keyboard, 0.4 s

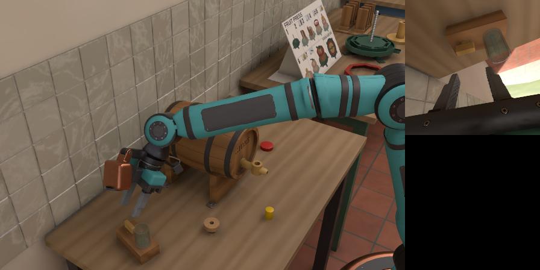R -191 771 817, -42 84 -34, 63 0 -77, 46. Camera 898, 0 56 83, 100 1 0

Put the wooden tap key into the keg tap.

> a2 f5 w1
